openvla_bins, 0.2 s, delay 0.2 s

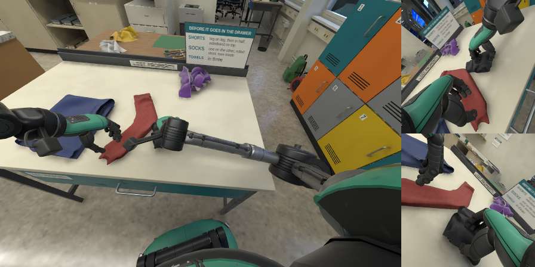R -129 17 513, -11 50 86, -35 -83 44, 37, tips 15 21 124, 21 73 126, 4 72 125, -13 69 122, -28 71 109. L -292 33 428, -5 62 79, -52 65 -55, 36, tips 15 -21 124, 21 -72 125, 4 -73 125, -13 -73 121, -28 -74 109. Base. Head -17 41. Camera 1226, 6 -61 -79

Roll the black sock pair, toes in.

128 129 127 128 128 128 57 128 131 128 128 127 128 128 126 128 128 125 128 128 125 128 128 128 128 128 128 128 95 128 128 128 128 128 128 128 128 128 128 128 128 128 128 128 128 128 128 128 128
